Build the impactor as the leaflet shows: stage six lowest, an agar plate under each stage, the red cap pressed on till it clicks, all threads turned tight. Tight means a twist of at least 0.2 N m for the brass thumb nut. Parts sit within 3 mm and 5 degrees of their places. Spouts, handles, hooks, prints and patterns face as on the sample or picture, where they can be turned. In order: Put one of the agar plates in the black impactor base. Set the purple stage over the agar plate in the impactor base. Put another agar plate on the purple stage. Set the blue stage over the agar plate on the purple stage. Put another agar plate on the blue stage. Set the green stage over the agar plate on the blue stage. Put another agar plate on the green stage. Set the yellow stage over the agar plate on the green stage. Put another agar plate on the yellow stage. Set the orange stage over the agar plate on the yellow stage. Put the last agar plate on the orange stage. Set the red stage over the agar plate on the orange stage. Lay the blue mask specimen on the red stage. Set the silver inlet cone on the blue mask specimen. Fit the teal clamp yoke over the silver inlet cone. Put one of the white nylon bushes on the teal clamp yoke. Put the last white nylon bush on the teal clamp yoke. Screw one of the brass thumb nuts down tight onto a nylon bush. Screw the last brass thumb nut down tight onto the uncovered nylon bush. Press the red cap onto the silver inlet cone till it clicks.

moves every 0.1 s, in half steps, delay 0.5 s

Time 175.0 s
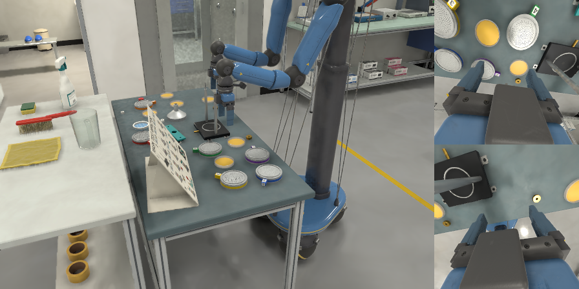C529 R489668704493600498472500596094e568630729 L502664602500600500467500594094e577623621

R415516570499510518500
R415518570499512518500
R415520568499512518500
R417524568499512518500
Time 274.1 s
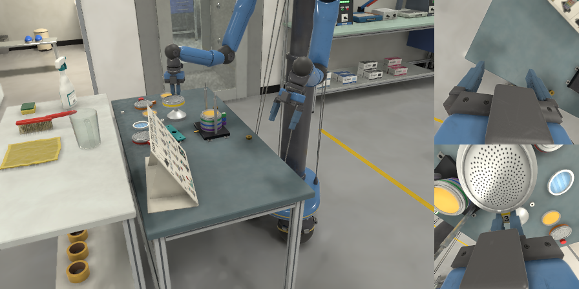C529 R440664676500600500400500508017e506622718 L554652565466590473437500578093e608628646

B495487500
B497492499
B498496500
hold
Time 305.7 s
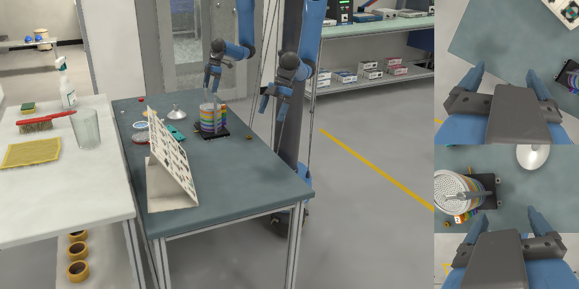C529 R481663700478597487452501588094e538630770 L547652582466590473437500578093e599628665

R397520517498494504500
R397524513498494504500
R397526513498496504500
R394526511498496502500
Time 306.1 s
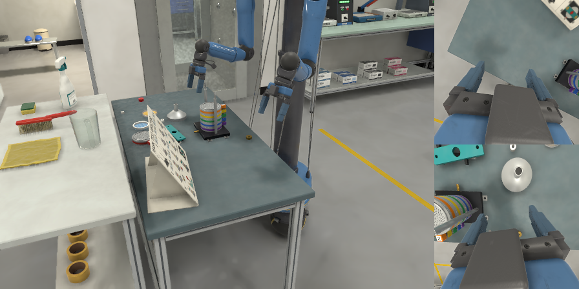C529 R459666708477596485447501585094e536631763 L547652582466590473437500578093e599628665

R396528511498496502500
R399532513498496504500
R401536513498496504500
R403540513498496504500
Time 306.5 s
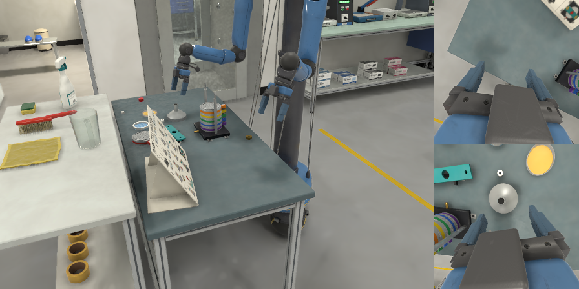C529 R437671711476595483443500582094e524630756 L547652582466590473437500578093e599628665

R413544512498496504500
R425548512498496504500
R448544509
R474534503500498502500
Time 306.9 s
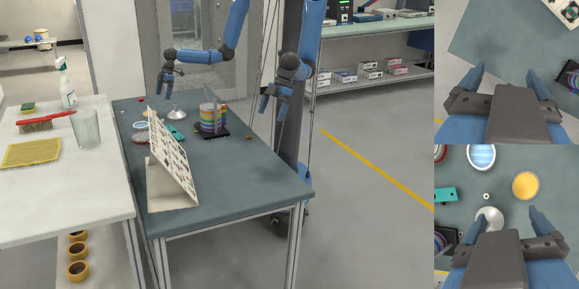C529 R414678714475595480440501580094e507627751 L546652582466590473437500578093e599628665

R490518501500498502500
hold
hold
hold
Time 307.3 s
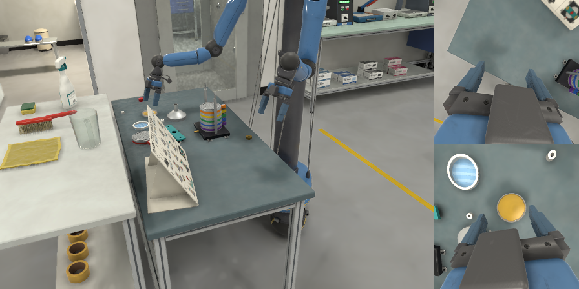C529 R396690718474594478437501578094e488619749 L546652582466590473437500578093e599628665

R500516498
R498534498
R498538500
R500534500
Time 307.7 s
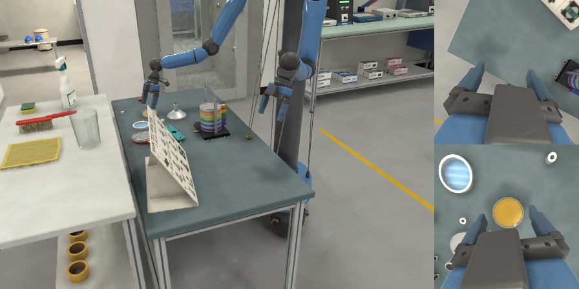C529 R394692718473594478436500577094e486618749 L547652582466590473437500578093e599628665

R502526500
R502520500
R502510500
R500502500
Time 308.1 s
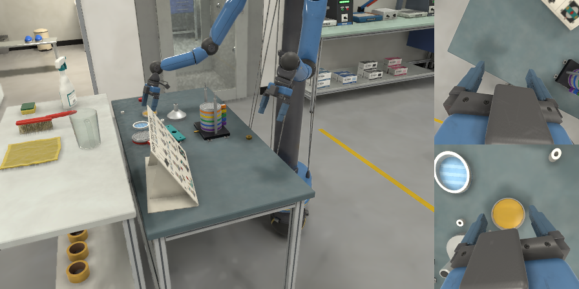C529 R394697717473594478436500577094e485617748 L547652582466590473437500578093e599628665

hold
R500498500500500498497
R500498500502500498496
hold
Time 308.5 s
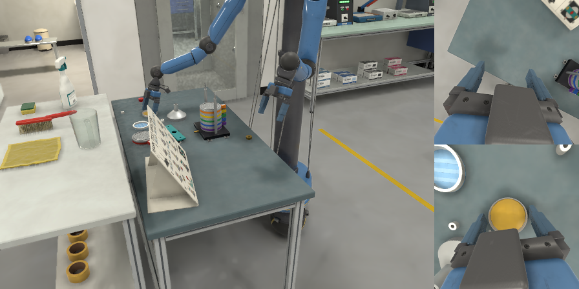C529 R394702718473594478436500577094e482615747 L546652582466590473437500578093e599628665

R502500500500500500500
R502500502500500500497
R500500502
R500500500500500500497
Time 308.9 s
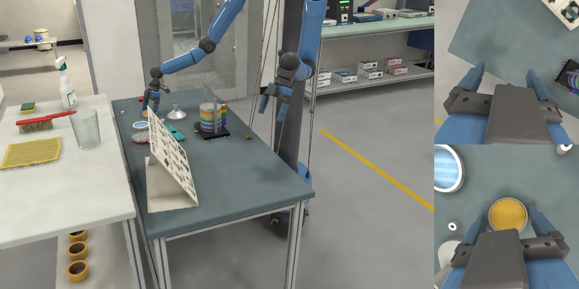C529 R394702717474594478437500577091e481615747 L546652582466590473437500578093e599628665

hold
R500500500
hold
hold
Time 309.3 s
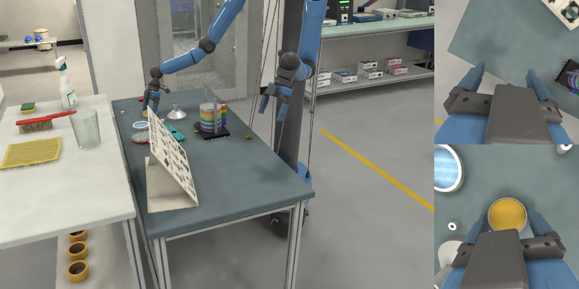C529 R395702718474594479437500577087e481615747 L546652582466590473437500578093e599628665

R502474500
R506448500500498500500
R528432499500494502500
R556428497500492500500
R576430494500494500500
R586436492498496500500
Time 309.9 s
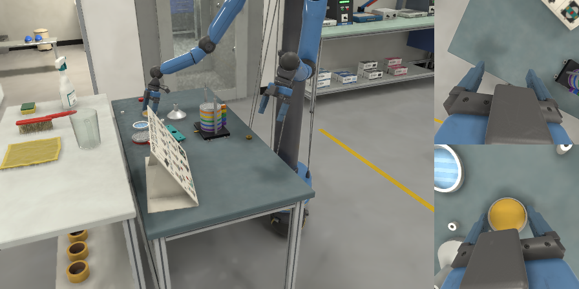C529 R394702718474594478437500577086e481615747 L546652582466590473437500578093e599628665

R592446491498496500500
R594452489500494500500
R595458485
R597462485500496498500
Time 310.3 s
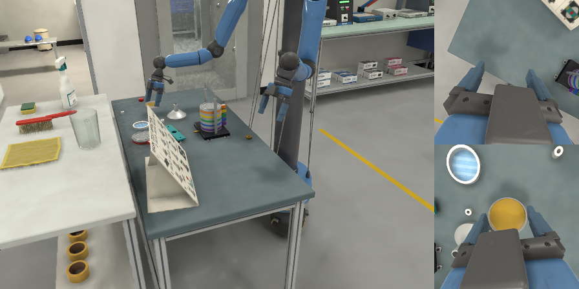C529 R403687717474594478433500575086e493622750 L546652582466590473437500578093e599628665

R599466483500496498500
R601470479500496498500
R601474477500496500500
R601478475500496500500
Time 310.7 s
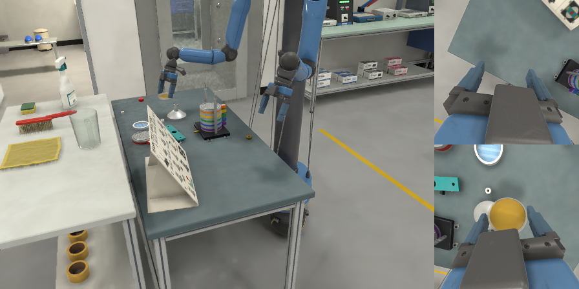C529 R423675715474594476431499572086e511628753 L547652582466590473437500578093e599628665

R601480473498496498500
R601482471498494498500
R598484467
R598486461500496500500
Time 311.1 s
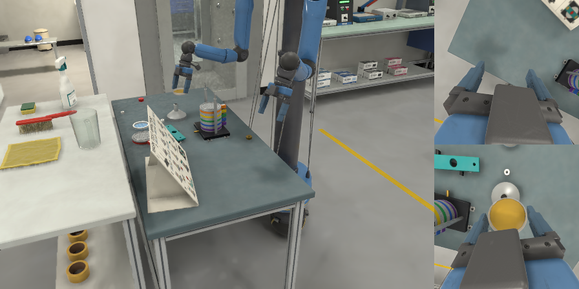C529 R445668711475594476429500571086e528631758 L547652582466590473437500578093e599628665

R596486455500494500500
R592486449500494498500
R585488440500496498500
R576492428498496498500
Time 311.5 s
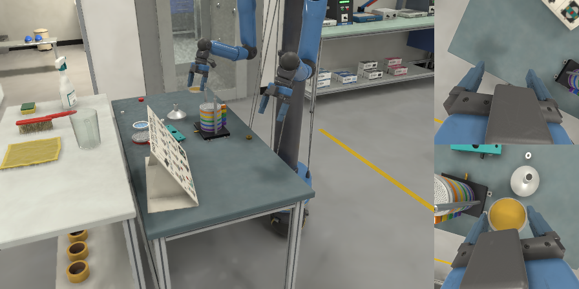C529 R469663704476594475427500568086e542630768 L547652582466590473437500578093e599628665

R568494418498494498500
R555496409500492498500
R537500404500492498500
R515502405500492500500
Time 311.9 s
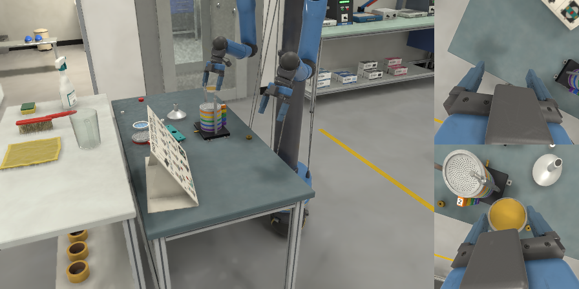C529 R487660695477594475425499566086e542629775 L547652582466590473437500578093e599628665

R480504429500492500500
R448504457
R433506473
R433504477
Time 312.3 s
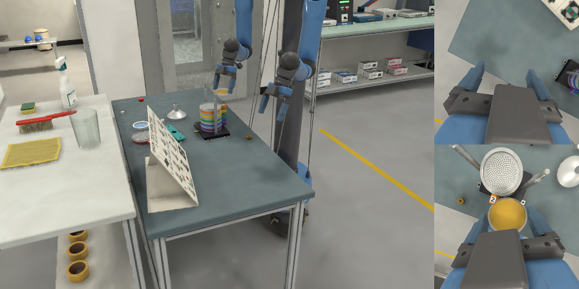C529 R501659677478594474422500563086e533630768 L546652582466590473437500578093e599628665

R443504483
R459502486
R480500491
hold
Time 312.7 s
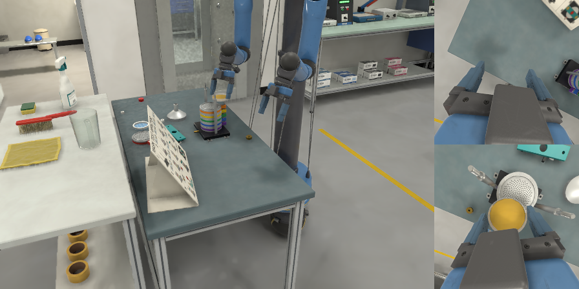C529 R494660663479594473420499559086e529631753 L547652581466590473437500578093e599628665

R500500502
hold
hold
hold
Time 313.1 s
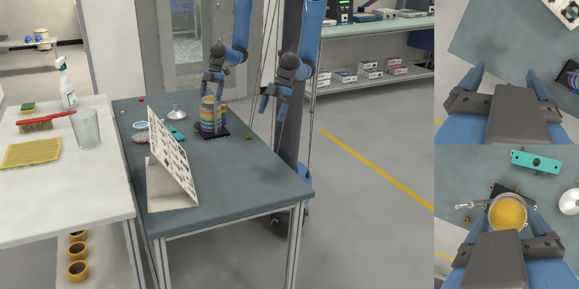C529 R483661660480594473419500559086e526630746 L546652582466590473437500578093e599628665

R502518502498498500500
R502536504
R502534504
R502522502
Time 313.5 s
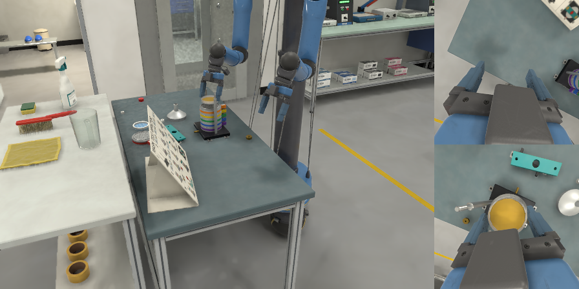C529 R483661660479594473420500559086e525630746 L547652582466590473437500578093e599628665

R500512502
hold
hold
R500500502500500498508
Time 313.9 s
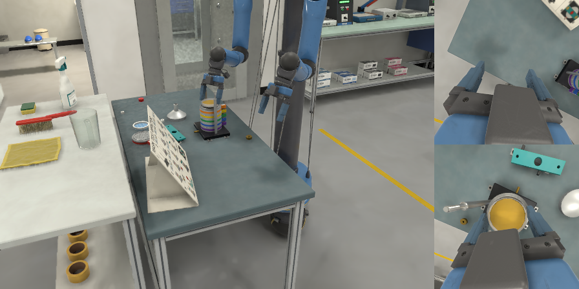C529 R483666660480594472419500559086e526630748 L547652582466590473437500578093e599628665

hold
hold
hold
hold
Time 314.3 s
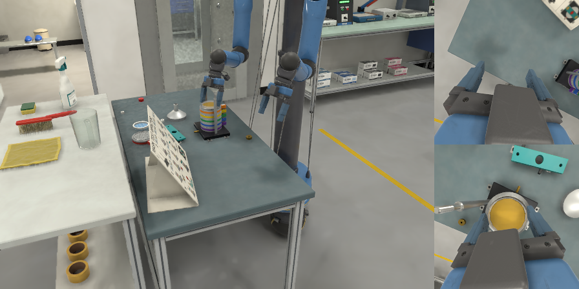C529 R484668660479594472419500559086e526630748 L547652582466590473437500578093e599628665

hold
R494480506
R499462510496500498500
R521460519
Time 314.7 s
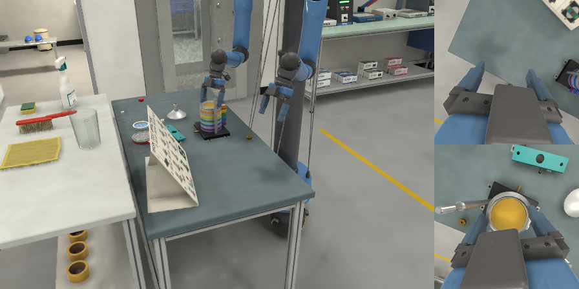C529 R484668660479594473419499559093e526630748 L547652581466590473437500578093e599628665

R551472523
R574482538
R576478544
R551474559
